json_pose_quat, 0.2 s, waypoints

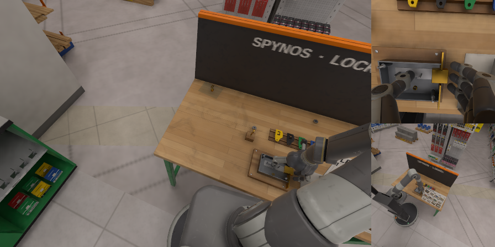R 411 -213 898, 9 1 -100, -10 -99 -2, 84, tips 0 -57 175, 30 49 178, 0 51 178, -30 49 178. Base. Head 17 58. Camera 7 177 1736, 51 16 -84, 29 -96 0
{"arm": {"position": [0.411, -0.213, 0.898], "rotation": [0.006, -0.998, 0.053, -0.045], "gripper": 0.084, "thumb": [0.000, -0.057, 0.175], "index": [0.030, 0.049, 0.178], "middle": [0.000, 0.051, 0.178], "ring": [-0.030, 0.049, 0.178]}, "base": [0.000, 0.000, 0.000], "head": [0.297, 1.004]}

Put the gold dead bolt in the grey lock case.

{"arm": {"gripper": 0.079, "thumb": [0.000, -0.053, 0.175], "middle": [0.000, 0.050, 0.178]}}
